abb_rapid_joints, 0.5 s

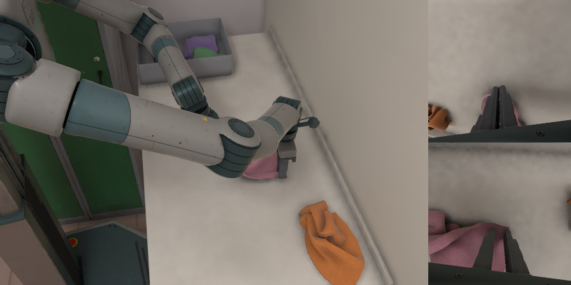R joints 63 17 -95 59 70 -65 -118, 693 -137 16, 5 -2 -100, -25 -97 0, 18. L joints 49 14 -87 103 33 -81 -81, 512 -71 78, 29 -17 -94, -15 96 -22, 3. Torso joints 937. Base. Camera 258 -855 1029, 20 65 -73, 95 -30 -1
T_ROB_R: MoveAbsJ [63.2,16.7,-94.9,58.5,70.3,-65.0,-117.8], vmax, fine, tool0;
T_ROB_R: g_MoveTo 17.8;
T_ROB_L: MoveAbsJ [48.9,13.7,-86.8,102.6,32.7,-80.7,-81.5], vmax, fine, tool0;
T_ROB_L: g_MoveTo 2.7;
Set_torso [936.8];
Set_base [0.0,0.0,0.0];

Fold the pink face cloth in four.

T_ROB_R: MoveAbsJ [62.9,15.3,-94.7,56.7,70.6,-65.0,-118.4], vmax, fine, tool0;
T_ROB_R: g_MoveTo 6.6;
T_ROB_L: MoveAbsJ [48.9,13.7,-86.8,102.5,32.8,-80.7,-81.6], vmax, fine, tool0;
T_ROB_L: g_MoveTo 0.0;
